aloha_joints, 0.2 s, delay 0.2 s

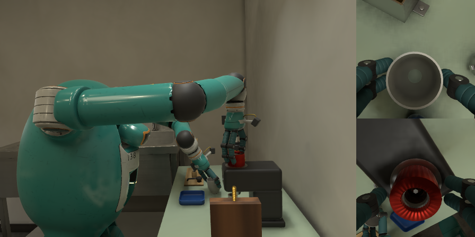R joints 95 30 -66 79 -90 96 10, 487 -3 223, 0 1 -100, -54 -84 -1, 67, tips 0 -43 146, 12 41 147, -12 41 147. L joints 56 55 -70 126 -148 95 19, 416 219 49, 46 24 -85, 46 -89 0, 52, tips 0 35 145, 12 -33 146, -12 -36 147. Torso joints 485. Base. Camera 394 -868 460, -10 99 -12, 99 10 -6
[0.969, 0.963, -1.225, 2.197, -2.579, 1.656, 0.324, 0.41, 0.000, 0.035, 0.145, 0.012, -0.033, 0.146, -0.012, -0.036, 0.147, 1.651, 0.521, -1.161, 1.372, -1.574, 1.671, 0.179, 0.53, 0.000, -0.043, 0.146, 0.012, 0.041, 0.147, -0.012, 0.041, 0.147, 0.485, 0.000, 0.000, 0.000]

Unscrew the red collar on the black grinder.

[1.025, 1.011, -1.164, 2.274, -2.479, 1.704, 0.296, 0.56, 0.000, 0.044, 0.145, 0.012, -0.043, 0.146, -0.012, -0.043, 0.147, 1.649, 0.521, -1.162, 1.371, -1.576, 1.668, 0.178, 0.53, 0.000, -0.043, 0.146, 0.012, 0.042, 0.147, -0.012, 0.042, 0.147, 0.485, 0.000, 0.000, 0.000]
